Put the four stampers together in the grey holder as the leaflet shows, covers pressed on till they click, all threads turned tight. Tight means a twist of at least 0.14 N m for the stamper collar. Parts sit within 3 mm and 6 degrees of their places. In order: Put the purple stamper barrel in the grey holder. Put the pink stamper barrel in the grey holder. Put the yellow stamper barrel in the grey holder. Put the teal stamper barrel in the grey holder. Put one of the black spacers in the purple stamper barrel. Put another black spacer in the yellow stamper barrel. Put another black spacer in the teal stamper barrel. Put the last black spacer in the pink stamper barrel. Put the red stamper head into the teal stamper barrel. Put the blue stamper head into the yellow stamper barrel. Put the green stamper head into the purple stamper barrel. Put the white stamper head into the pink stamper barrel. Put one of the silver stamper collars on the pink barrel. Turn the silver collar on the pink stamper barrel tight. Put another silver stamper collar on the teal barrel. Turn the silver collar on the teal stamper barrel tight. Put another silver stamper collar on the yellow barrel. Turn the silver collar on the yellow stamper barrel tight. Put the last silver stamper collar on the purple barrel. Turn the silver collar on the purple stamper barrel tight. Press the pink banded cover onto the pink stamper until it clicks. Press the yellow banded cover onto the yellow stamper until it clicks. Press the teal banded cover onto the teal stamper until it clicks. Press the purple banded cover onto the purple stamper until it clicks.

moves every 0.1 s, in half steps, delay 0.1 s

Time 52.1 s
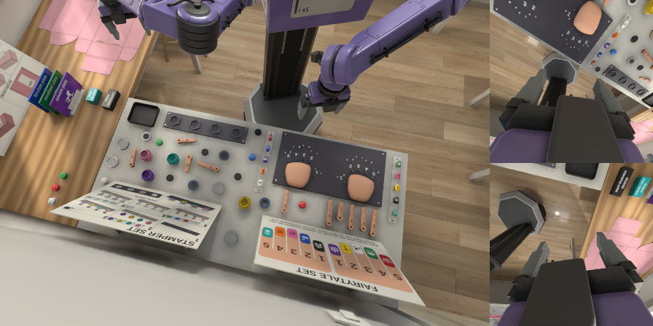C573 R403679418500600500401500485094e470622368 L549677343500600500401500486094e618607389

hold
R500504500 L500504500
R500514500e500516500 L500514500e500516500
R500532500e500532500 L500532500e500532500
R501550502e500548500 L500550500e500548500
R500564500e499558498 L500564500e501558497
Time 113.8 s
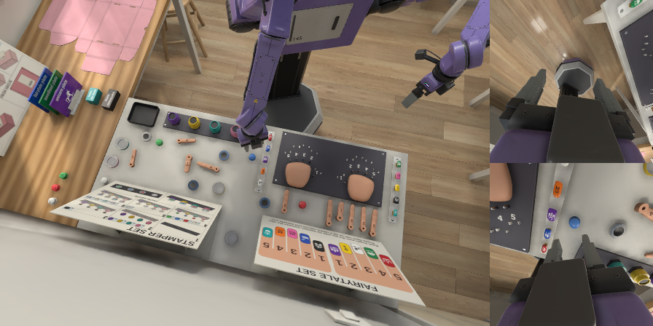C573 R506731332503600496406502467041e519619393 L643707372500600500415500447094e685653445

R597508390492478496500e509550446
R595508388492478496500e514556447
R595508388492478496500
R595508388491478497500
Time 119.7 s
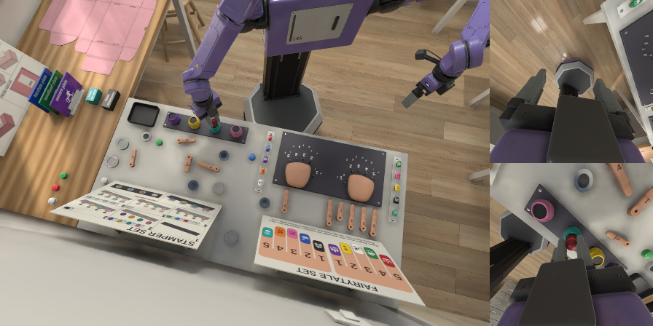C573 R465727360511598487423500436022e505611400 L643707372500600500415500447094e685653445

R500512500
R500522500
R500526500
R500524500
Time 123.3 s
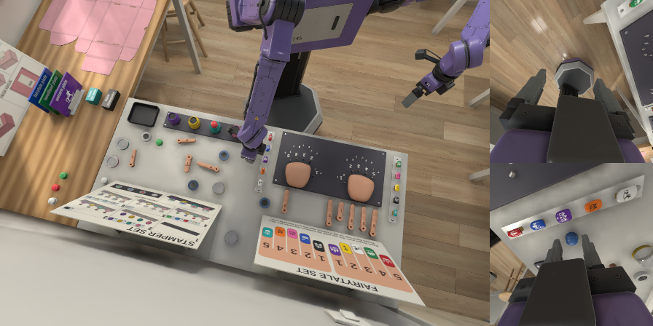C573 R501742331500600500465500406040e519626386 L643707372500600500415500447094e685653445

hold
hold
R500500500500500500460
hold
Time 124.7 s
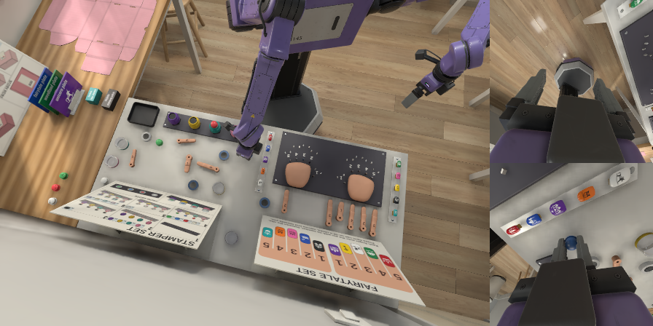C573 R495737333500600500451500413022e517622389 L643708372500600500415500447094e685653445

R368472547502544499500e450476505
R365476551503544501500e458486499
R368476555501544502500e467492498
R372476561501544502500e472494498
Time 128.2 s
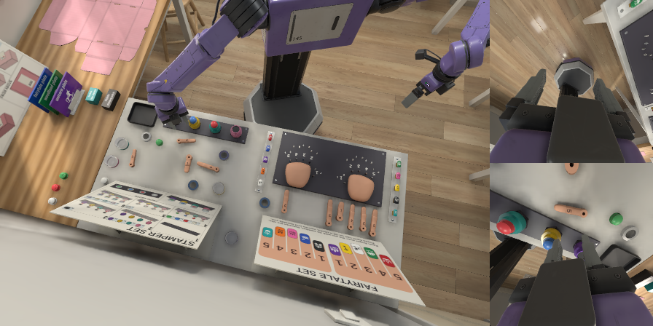C573 R431730358500600500409501458040e496624382 L643707372500600500415500447094e685654445

R387528442498484501500e420574451
R395528446498484501500e427576458
R421532460498486501500e445568465
R449532475498488501500
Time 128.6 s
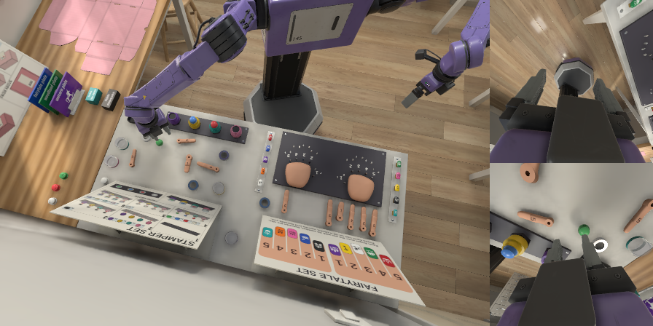C573 R414734349501600501413501451040e484636373 L643707372500600500415500447094e685654445

R477524487
R491514494
hold
hold
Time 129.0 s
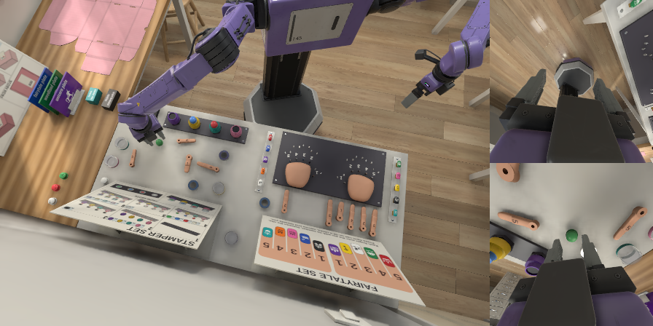C573 R409738347500600500415500447040e479642370 L643707372500600500415500447094e685653445

hold
R500520500
R500536500
R500542500
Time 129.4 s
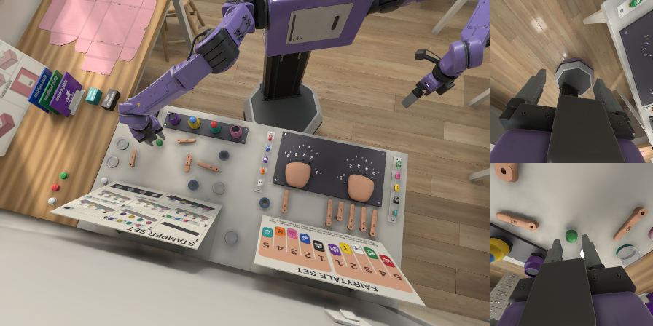C573 R409740347500600500415500447040e479643369 L643707372500600500415500447094e685653445

R499536498
R499522498
hold
hold
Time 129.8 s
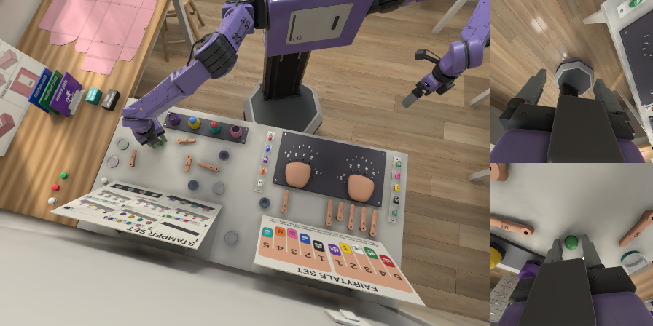C573 R409745347500600500415500447040e478646368 L643707372500600500415500447094e685653445

R500500500500500500460
hold
hold
hold
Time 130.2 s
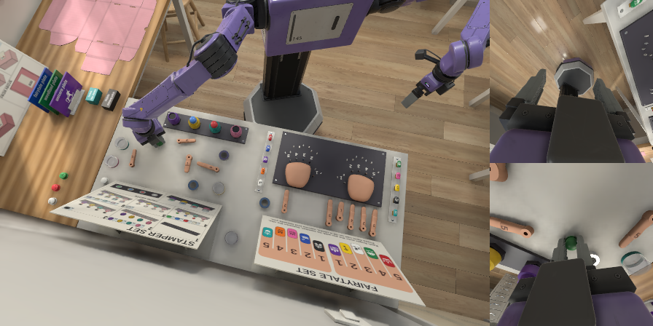C573 R409745347500600500415500447022e478646368 L643707372500600500415500447094e685653445

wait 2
R502482503
R506464508
R515444526
R529434546
R543434570e549430532
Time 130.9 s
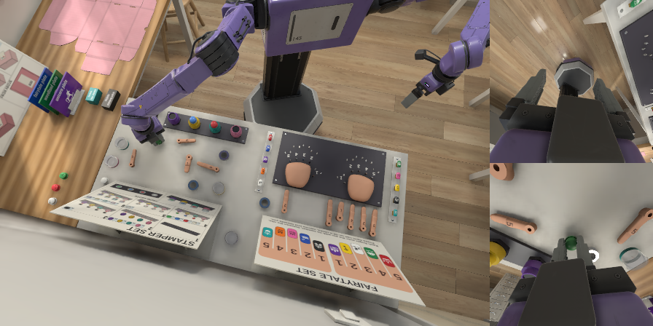C573 R410741348500600500415500447022e479643369 L642707372500600500415500447094e685653445

R553440587e556426539
R560446597e558428545
R559454596e557438544
R547474575e542456532
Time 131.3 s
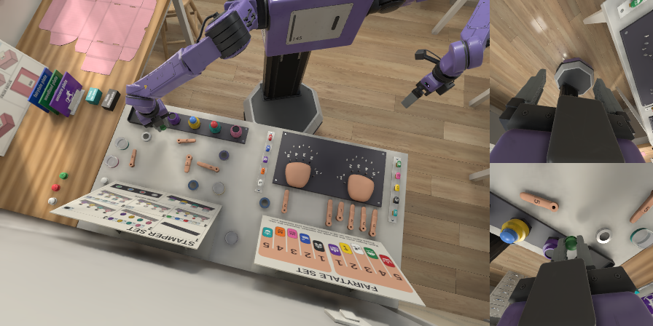C573 R418730362500600499415499447022e490629377 L643708372500600501415500447094e684653445

R532494551
hold
R505506511
hold
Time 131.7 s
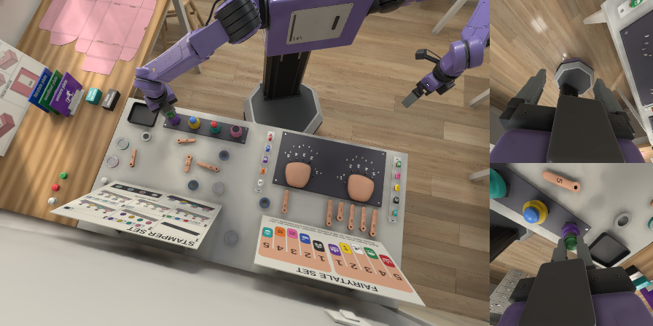C573 R423728370500600500415500447022e493626379 L643707372500600500415500447094e684653445

hold
R501500502
hold
R500506500
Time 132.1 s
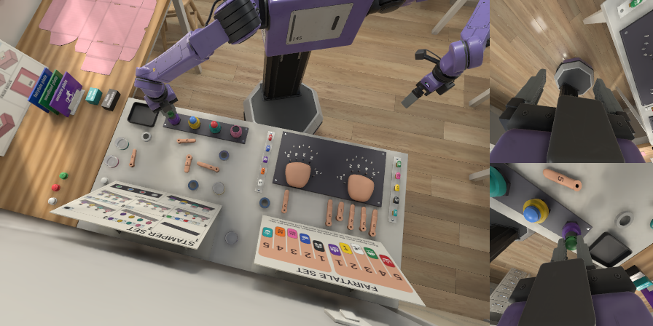C573 R424728370500600500415500447022e493627379 L643707372500600500415500447094e685653445

R500518500
R500526500
R500528500
R500522500
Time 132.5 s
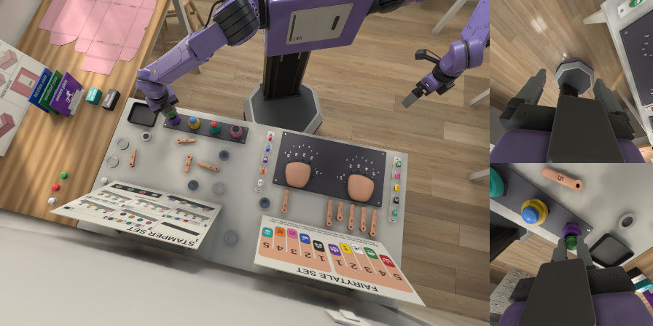C573 R424731370500600500415500447022e492628378 L643707372500600500415500447094e685653445

R500514500
R500506500500500500518
hold
hold
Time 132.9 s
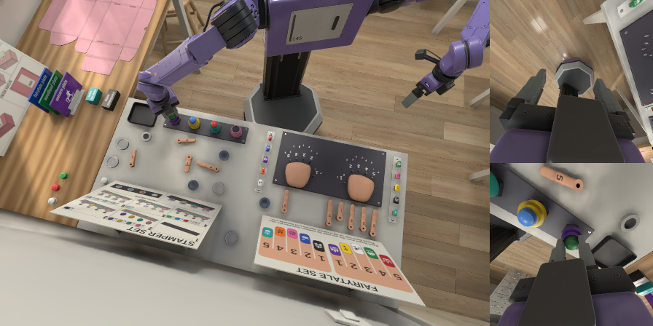C573 R424733370500600500415500447040e491629377 L643707372500600500415500447094e685653445

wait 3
R497486499500490500500
R489470495500478500500
R470464482500466500500
R446468467500456500500
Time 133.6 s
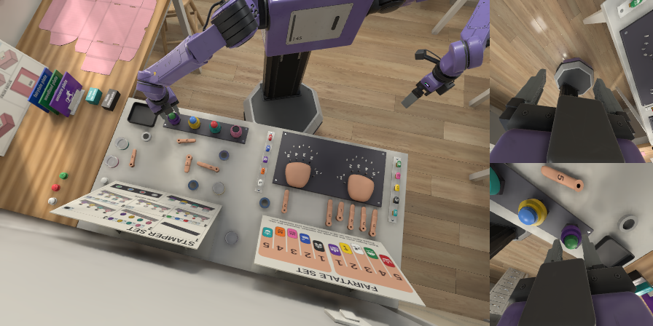C573 R423731370500600500417500444040e491628378 L643707372500600500415500447094e685653445

R420482451500452500500e445524487
R400494440500450500500e435552469
R391504434498448501500e430574458
R389508431498448501500e425584462
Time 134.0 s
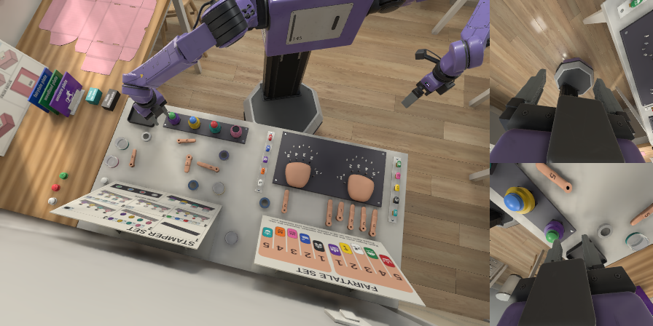C573 R413727363501600500434501425040e483630377 L643707372500600500415500447094e685654445

R386508430498448501500e421594467
R386508430498448501500e417604475
R390508432498448501500e412604488
R395508436498448501500e409604502
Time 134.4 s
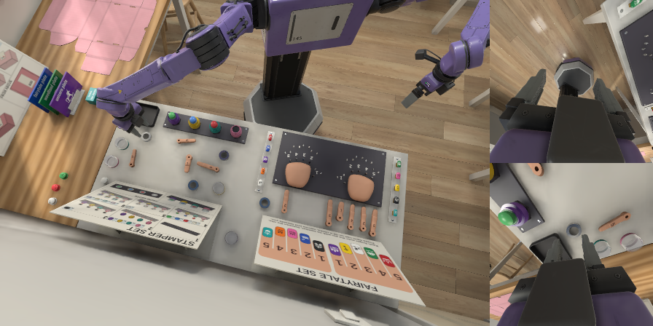C573 R393728351501600500461501408040e468648371 L643707372500600500415500447094e685653445

R414508445498454501500e419590512
R434506460498460501500e433576515
R461504476498474501500
hold
